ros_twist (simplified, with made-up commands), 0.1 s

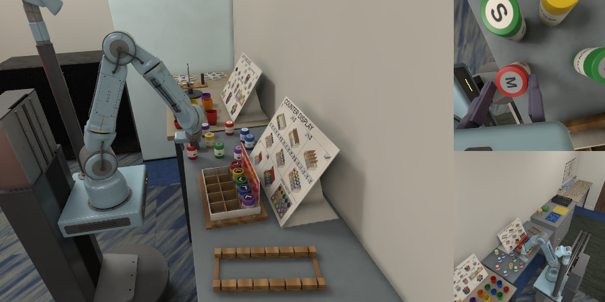R 420 121 61, 7 41 -91, 99 -15 1, 53. Base. Camera 388 -971 694, 12 84 -52, 98 -17 -4

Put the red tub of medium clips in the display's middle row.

twist: {linear: {x: 0.000, y: 0.000, z: 0.000}, angular: {x: 0.00, y: 0.04, z: 0.00}}
gripper: {position: 0.013}
cmd_vel: {linear: {x: 0.000, y: 0.000}, angular: {z: 0.00}}
